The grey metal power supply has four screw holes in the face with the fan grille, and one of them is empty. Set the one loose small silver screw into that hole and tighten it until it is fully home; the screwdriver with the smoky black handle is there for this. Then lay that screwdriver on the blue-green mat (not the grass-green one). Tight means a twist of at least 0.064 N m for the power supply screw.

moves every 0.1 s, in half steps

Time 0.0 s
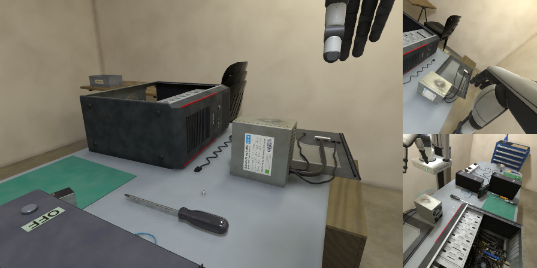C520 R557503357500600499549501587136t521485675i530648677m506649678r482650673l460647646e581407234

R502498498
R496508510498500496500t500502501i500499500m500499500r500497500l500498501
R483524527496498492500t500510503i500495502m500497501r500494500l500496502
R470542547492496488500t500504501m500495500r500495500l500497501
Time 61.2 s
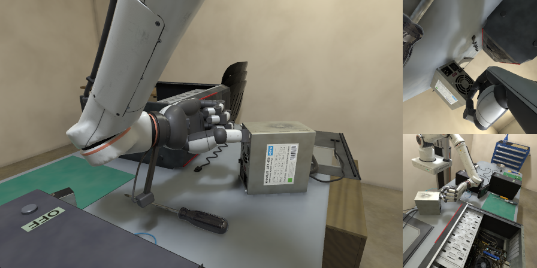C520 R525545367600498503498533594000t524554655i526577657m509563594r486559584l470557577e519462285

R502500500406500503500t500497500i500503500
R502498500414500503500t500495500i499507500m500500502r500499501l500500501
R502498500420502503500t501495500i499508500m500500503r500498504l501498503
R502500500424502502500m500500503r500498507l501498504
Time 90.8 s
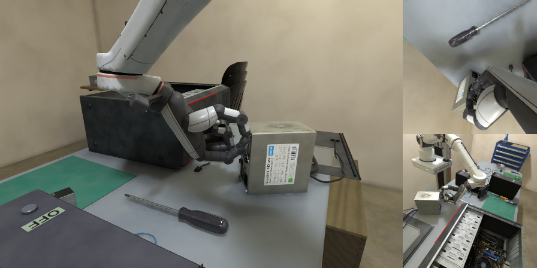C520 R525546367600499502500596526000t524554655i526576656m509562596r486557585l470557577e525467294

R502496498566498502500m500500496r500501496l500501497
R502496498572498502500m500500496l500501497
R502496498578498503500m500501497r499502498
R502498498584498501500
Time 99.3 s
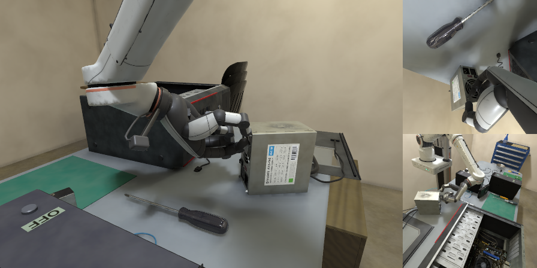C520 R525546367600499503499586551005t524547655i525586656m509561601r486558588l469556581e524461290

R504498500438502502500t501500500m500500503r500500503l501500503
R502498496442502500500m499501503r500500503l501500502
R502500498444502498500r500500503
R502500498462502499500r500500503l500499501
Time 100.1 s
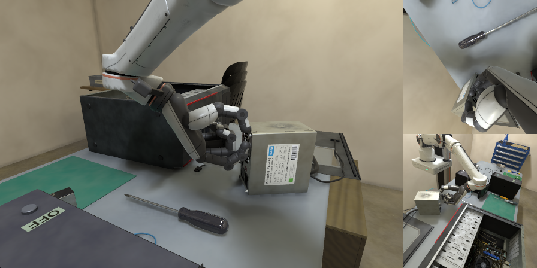C520 R525546367600500503500600500005t524547655i525587657m509561605r486557594l470555585e525475297

R502498498500500500500
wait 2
R502498500502500500500t500504500i500496500
Rt500505500i500495500
R502498498504500500500i500495500
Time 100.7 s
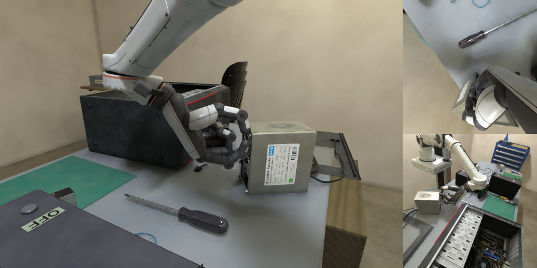C520 R525546367600500503500600501000t525551655i525583657m509561605r486557594l470555584e525475297

Rt500503500i501495500
R500496498502500500500t500503500i501495500
R500498498504500500500t500503500i501495500
Rt500504500i500495500
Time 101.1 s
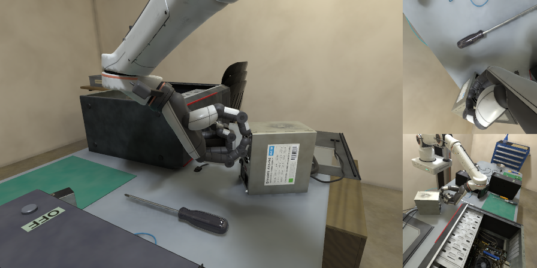C520 R525546367600499503500600504000t524554655i527578657m509561605r486557594l470555584e525474297

R502498498506500500500t500500499i500499499
R504498498528500501500t500501498i500498498m500500499r500500499l500500499
R502498498550500502500t501504497i501497497m500500496r500500496l500500496
R500496498560500502500t501506497i501496497m500499495r500500496l501501496
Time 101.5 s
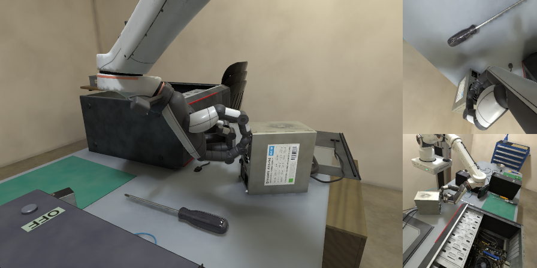C520 R526546367600499502500596529000t524554654i527576656m509562603r486557591l470555582e525468294

R500498498566498502500m500500495r500500496l501501496
R500498498572498502500i500495498m500500495r500500496l501501496
R500498496576498502500m500500496r500500496
R500498496580498503500m500500496r500501496l500501497
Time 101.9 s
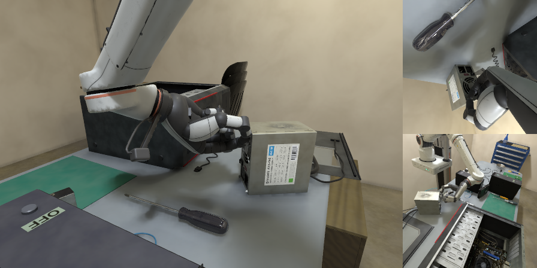C520 R526545367600500502499567575000t523554655i526576656m509561597r486557586l470557577e524458288

R500498496586498501500m500500496r500501496l500501497
R500498496594500501500m500500496r499501496l500501497
R500498496602500499500m500500496r499501496l500501497
R500500496582498499500t501503499i500498499m500500499r500500499l500500499
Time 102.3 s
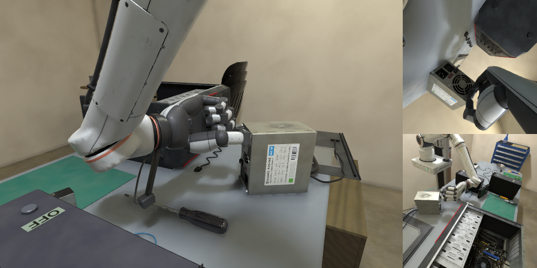C520 R526545367600502502498503600000t523554655i526576656m509561592r486558581l469558573e519462285

R500502498542498497500t499500500i500500499m500500502r501500502l500499502
R500502500490500496500t500499500i500501500
R502500500434500494500t500498500i500502500m500500502r500500502
R502498500404500497500t500497500i499503500
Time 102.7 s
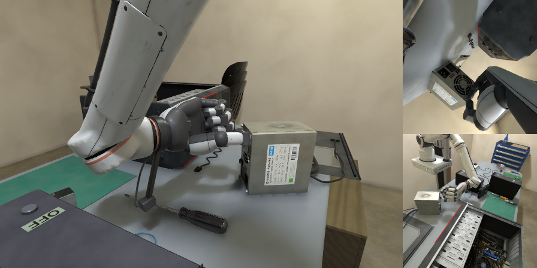C520 R526545367600498502498524597000t523552655i526578656m509561594r487558584l469557576e519463285

R502498500402500501500t500496500i499506500m500500503r499499503l501500502
R502500500410500503500t501497500m500501505r500498504l501499505
R502498500416500503500t501499500m500501506r500498504l501499505
R502498500424500502500m500501505r500500503l500499506
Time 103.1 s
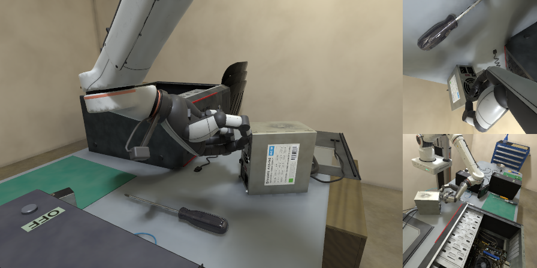C520 R525546367600499503499580561002t524549655i525583656m509562600r487556588l470556581e524459288

R502498500428502502500t500506500i500496501m500500507r499501506
R502498498434502502500
R502500498440502500500t500505500i500495500
R504500498444502498500t501499500i501494500l501500501
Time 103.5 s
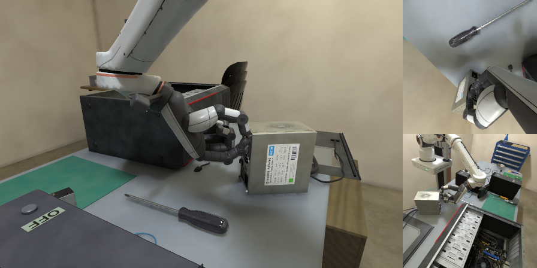C520 R525546367600500503499599516000t524554655i526579657m509562605r486557594l469556584e525467294

R504500498454502499500i501494499
Rt500501499i500499499m499500499r500500499l501500500
Rt500506498i500497498m500500496r500501496l500500497
R502498496504500498500t501508497i501495497m500499495r500500496l501500496
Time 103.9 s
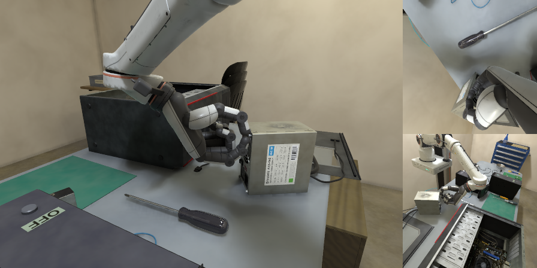C520 R525546367600500503500600501000t524554655i526576657m509562603r486557591l470556583e525475297

Rt501507497m500500495r500500496l501501496
R502498498504500500500m500500495r500500496l501501496
R502498498514500500500m500500495r500501496
R502498498538500501500m500500496r500501496l500501497
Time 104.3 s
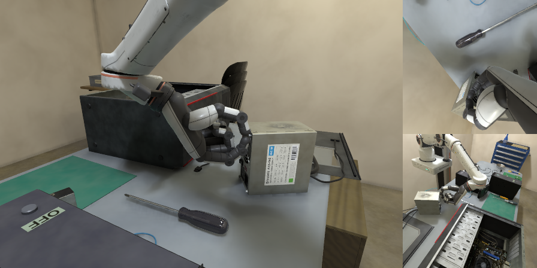C520 R525546367600499503500599510000t524554655i527576657m509561596r486557586l470557578e525473296

R502498498554500502500m500500496r500501496l500501497
R502496498560500502500m500500496r500501496l500501497
R502496498566500502500m500500496r500501496l500501497
R502496498574498502500
